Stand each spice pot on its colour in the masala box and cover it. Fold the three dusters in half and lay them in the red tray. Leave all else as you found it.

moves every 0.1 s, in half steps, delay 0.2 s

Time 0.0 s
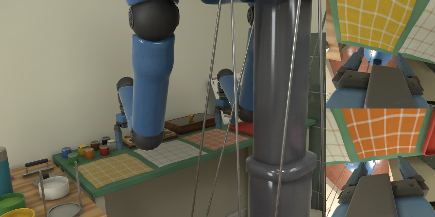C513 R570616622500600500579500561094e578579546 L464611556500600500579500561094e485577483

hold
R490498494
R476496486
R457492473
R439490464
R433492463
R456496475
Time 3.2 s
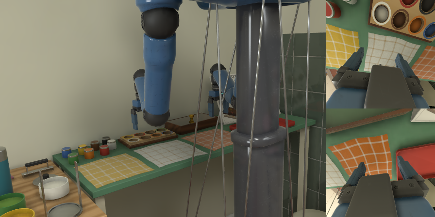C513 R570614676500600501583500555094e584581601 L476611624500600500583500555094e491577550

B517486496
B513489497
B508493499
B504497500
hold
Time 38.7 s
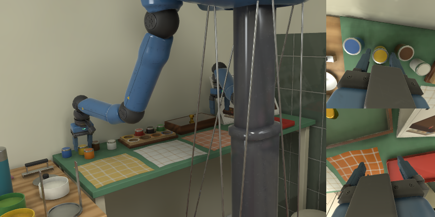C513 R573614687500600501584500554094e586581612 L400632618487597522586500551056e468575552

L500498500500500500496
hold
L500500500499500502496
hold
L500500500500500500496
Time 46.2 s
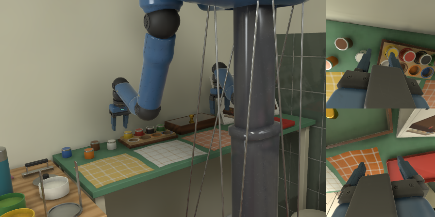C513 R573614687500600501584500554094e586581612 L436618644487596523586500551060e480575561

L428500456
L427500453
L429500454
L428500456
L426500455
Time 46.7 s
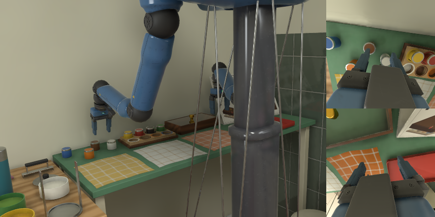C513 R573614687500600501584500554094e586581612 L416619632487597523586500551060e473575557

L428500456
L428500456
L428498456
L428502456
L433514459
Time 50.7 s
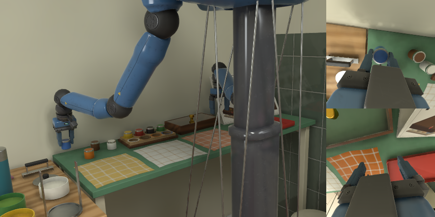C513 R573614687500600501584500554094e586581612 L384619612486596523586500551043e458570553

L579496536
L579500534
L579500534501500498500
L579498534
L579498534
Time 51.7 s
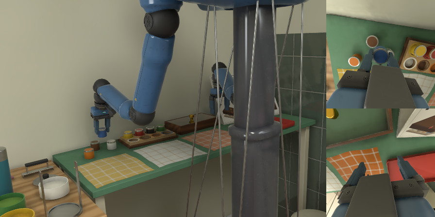C513 R573614687500600501584500554094e586581612 L427616631487597523586500551043e480578554

L579498536
L579500536
L579500534
L579498534
L579498534
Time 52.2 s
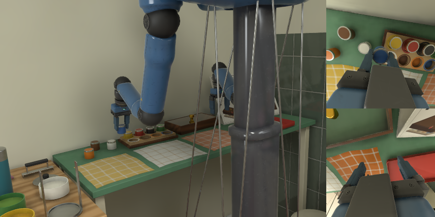C513 R573614687500600501584500554094e586581612 L448616640487597522586500551043e487579556

L579498534
L579498534
L579498534
L579500534
L579500534
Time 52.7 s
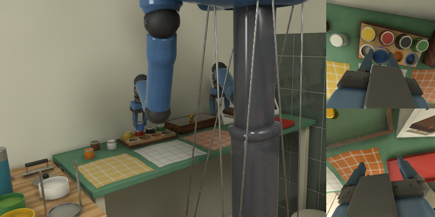C513 R573614687500600501584500554094e586581612 L470616650487597522586500551043e494578561

L579498534
L579498534
L576502533
L557520525
L537536516
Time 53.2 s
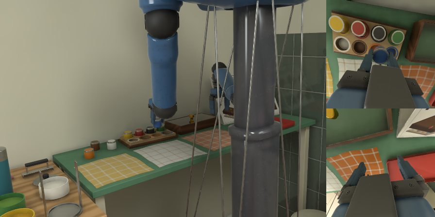C513 R573614687500600501584500554094e586581612 L492616659487597522586500551043e501574569

L517538507
L504528501
L499516497
hold
hold
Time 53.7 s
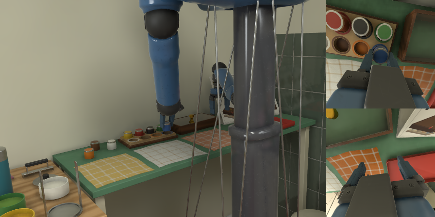C513 R573614687500600501584500554094e586581612 L499625662487597522586500551043e503573570

hold
hold
hold
L500498500
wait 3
L502500501
L503502499
L501506496
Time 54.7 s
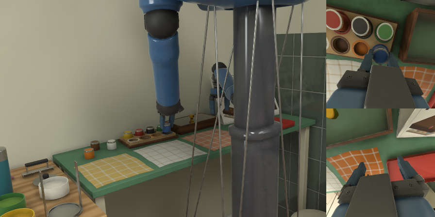C513 R573614687500600501584500554094e586581612 L499625662487597523586499551043e503573570

L501510498
L500510500
L500510500
L501510498
L501510498
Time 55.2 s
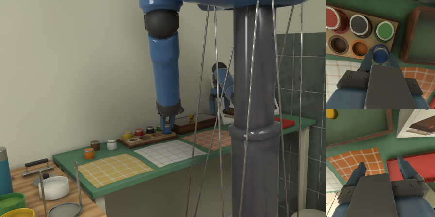C513 R573614687500600501584500554094e586581612 L500627662487597523586499551043e503574569

L500510500
L500508500
L500504500
hold
hold
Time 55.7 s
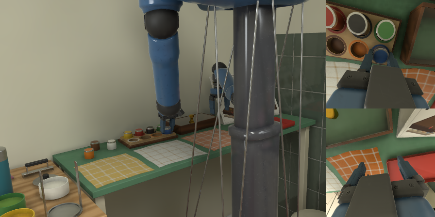C513 R573614687500600501584500554094e586581612 L500630662487597523586500551043e503574569

L500502500500500500510
L500502500500500500509
hold
hold
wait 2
L501498498
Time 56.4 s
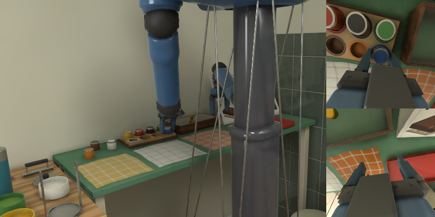C513 R573614687500600501584500554094e586581612 L500630662487597523586500551052e503574569

hold
hold
hold
L500480500
L496462499
L486448491
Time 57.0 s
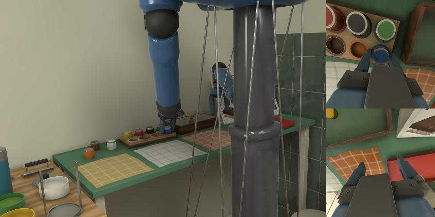C513 R573614687500600501584500554094e586581612 L500628662487597523586500551052e503574569

L471446480498500499508
L450464467
L434488456
L429500452
L427500451
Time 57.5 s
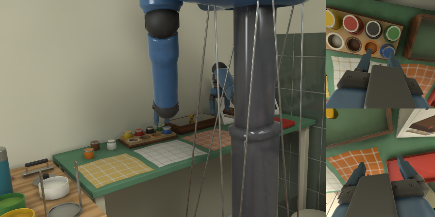C513 R574614687500600501584500554094e586581612 L489618655487597522586500551055e499577564

L427500453
L429500454
L429500454
L429500454
L427500451
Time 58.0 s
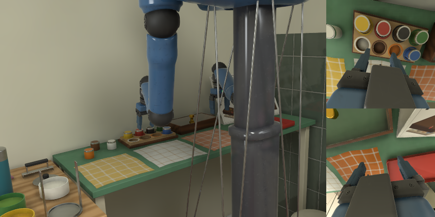C513 R573614687500600501584500554094e586581612 L469618643488597522586499551060e494581554

L427500451
L429500452
L429500454
L429500454
L429500454
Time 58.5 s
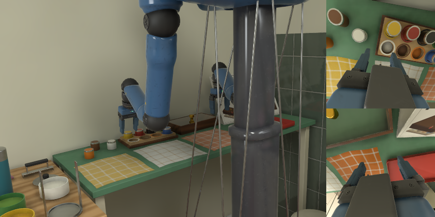C513 R573614687500600501584500554094e586581612 L450618629488597522586499551060e490582547

L429500454
L429500454
L427500451
L427500451
L429498454
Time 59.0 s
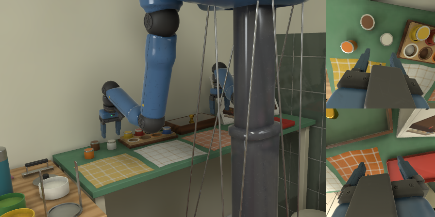C513 R573614687500600501584500554094e586581612 L430618616488597522586499551060e485583543

L431500454
L434516458
L445532463
L468546477
L488554492
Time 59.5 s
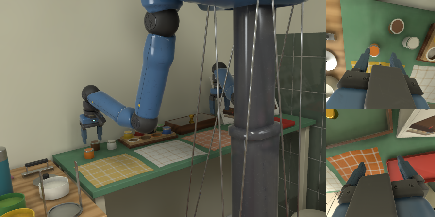C513 R573614687500600501584500554094e586581612 L411622604488597522586499551060e479582542

L498548499
L502534501
L502516501
hold
L501500498
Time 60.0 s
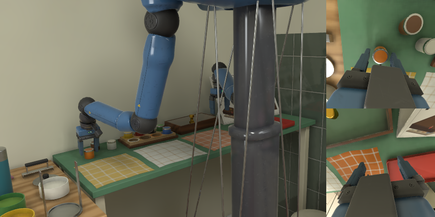C513 R573614687500600501584500554094e586581612 L410633604487597522586500551060e479582541

hold
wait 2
L502500501500500500496
hold
L500498500500500500496
hold
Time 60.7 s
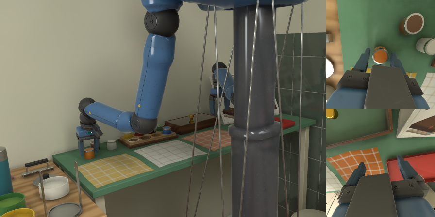C513 R573614687500600501584500554094e586581612 L410633603487597522586500551060e479582540

hold
L500500500500500500496
hold
L500500500500500500496
hold
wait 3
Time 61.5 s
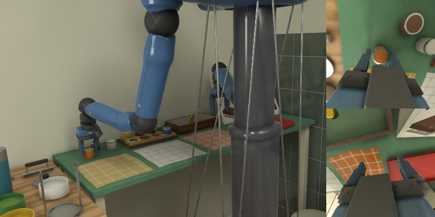C513 R573614687500600501584500554094e586581612 L410633603487597522586500551056e479582541

L500500500500500500496
hold
L500498500500500500496
hold
L500498500500500500496
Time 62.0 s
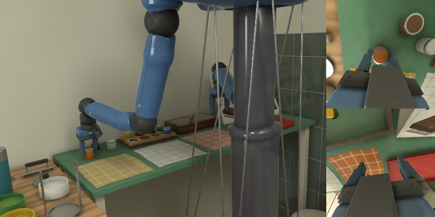C513 R573614687500600501584500554094e586581612 L410633603487597522586500551044e479582541

hold
L501500498500500500496
L501500498500500500505
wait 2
L500480500
L500458500
L501436503
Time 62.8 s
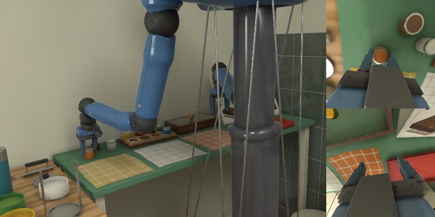C513 R573614687500600501584500554094e586581612 L410632603488597522586500551043e479582541

L509424505
L531440521
L555468537
L569488547
L572496551
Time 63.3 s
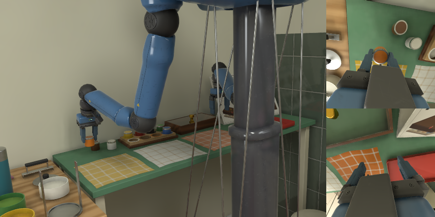C513 R573614687500600501584500554094e586581612 L415617607487597522586500551043e480582543

L573500549
L573502547
L573500549
L573498549
L574498549
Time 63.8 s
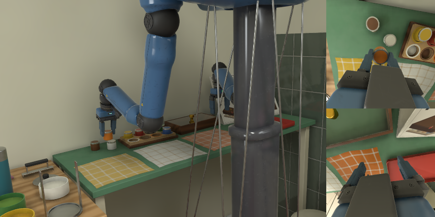C513 R573614687500600501584500554094e586581612 L435616620487597522586500551043e486582545

L574500549
L572500551
L573500549
L573498549
L573498549
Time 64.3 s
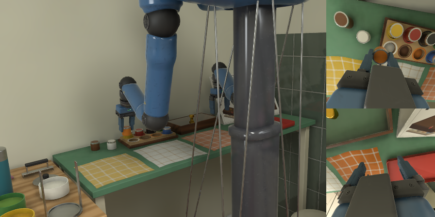C513 R573614687500600501584500554094e586581612 L455616634487597522586500551043e491581550

L573500549
L573500549
L573500549
L569502547
L553518536
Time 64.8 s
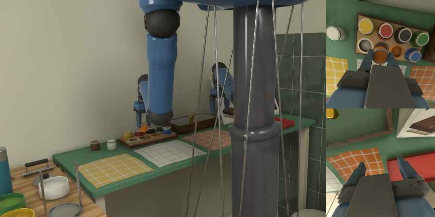C513 R573614687500600501584500554094e586581612 L475616648487597522586500551043e495579559

L535536522
L516538509
L504530501
L499518497
hold
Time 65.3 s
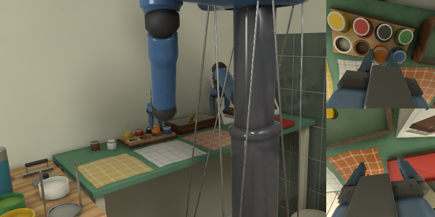C513 R573614687500600501584500554094e586581612 L485623655487597522586500551043e498577563

hold
hold
L500500500
L501502498
L501506496
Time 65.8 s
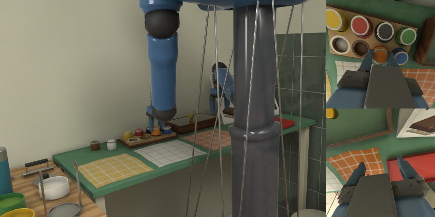C513 R573614687500600501584500554094e586581612 L485625654487597522586500551043e498577562

L501508498
L501510498
L500510500
L500510500
L500508500
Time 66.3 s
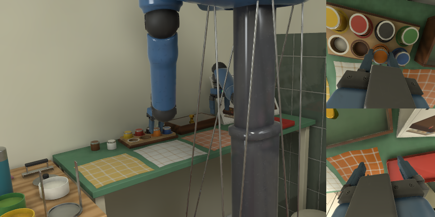C513 R573614687500600501584500554094e586581612 L485628654487597522586500551043e498578562

L500506500
hold
L501500498
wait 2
L500500500500500500510
L500500500500500500509
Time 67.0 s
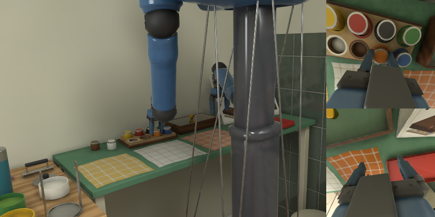C513 R573614687500600501584500554094e586581612 L485629654487597522586500551043e498578562

hold
hold
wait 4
L500482500
L496462499
L481450494
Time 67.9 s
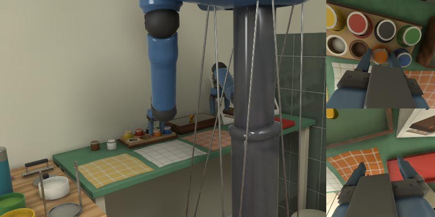C513 R573614687500600501584500554094e586581612 L485629654487597522586500551052e498578562

L464448488499500502508
L443466482
L426488476
L419500472
L420500474
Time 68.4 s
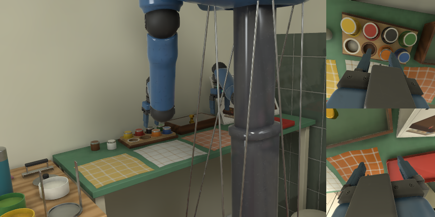C513 R574614687500600501584500554094e586581612 L476618651487597522586500551052e494578560

L420500474
L420500474
L421500472
L420500474
L420500474
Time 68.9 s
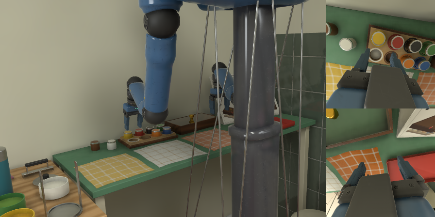C513 R573614687500600501584500554094e586581612 L453618644487597522586500551060e487578557

L420498474
L420498474
L420498474
L420498474
L422502475
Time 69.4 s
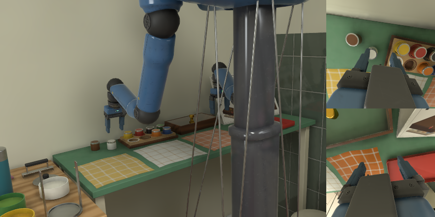C513 R573614687500600501584500554094e586581612 L431618637487597522586500551060e479577557

L428516477
L438532478
L463546486
L487554496
L500548500
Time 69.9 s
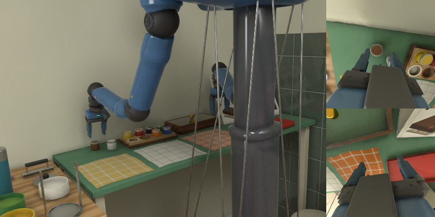C513 R573614687500600501584500554094e586581612 L412623630487597522586500551060e471574557

L502532501
L503516499
hold
hold
hold
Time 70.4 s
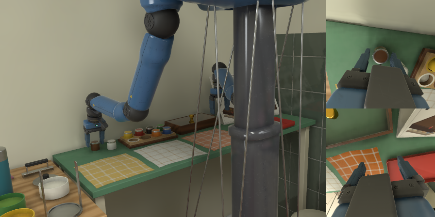C513 R573614687500600501584500554094e586581612 L411632630487597522586500551060e472575557

L500500500500500500496
hold
L500498500502500501496
hold
L500500500500500500496
hold
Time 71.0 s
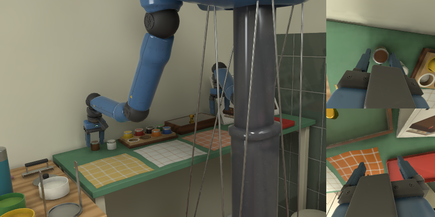C513 R573614687500600501584500554094e586581612 L411632630486597522586500551056e472575556

L500498500500500500496
hold
L500500500500500500496
hold
L500500500500500500496
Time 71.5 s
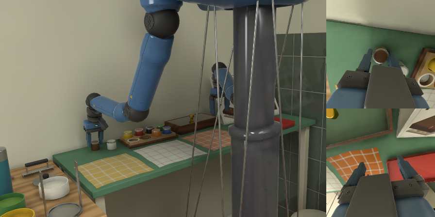C513 R573614687500600501584500554094e586581612 L411632630487597522586500551044e472575557

hold
L500498500500500500496
L500498500500500500505
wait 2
L501480498
L503458499
L503436499
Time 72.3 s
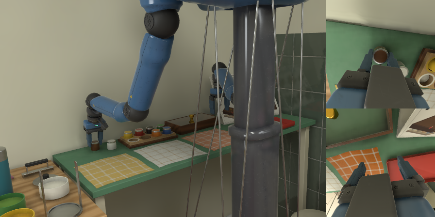C513 R573614687500600501584500554094e586581612 L411631630486597522586500551043e472575557

L510424503
L537442510
L566470517
L581488522
L585496523
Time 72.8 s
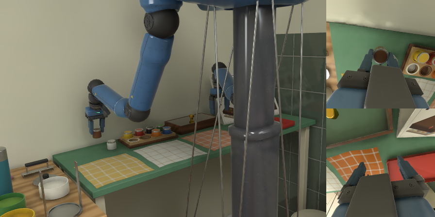C513 R573614687500600501584500554094e586581612 L419616632486597522586500551043e475576557

L587500522
L587500522
L585500523
L583500523
L585500523
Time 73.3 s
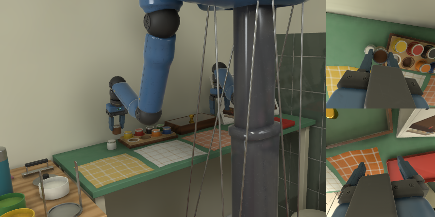C513 R573614687500600501584500554094e586581612 L443616639486597522586501551043e485579556

L587498524
L586500521
L582504520
L562520516
L539536510
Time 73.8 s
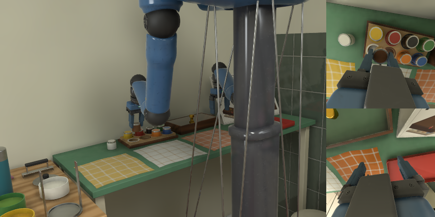C513 R573614687500600501584500554094e586581612 L466616645486597522586501551043e492579557

L518538504
L506530500
L500516500
hold
hold
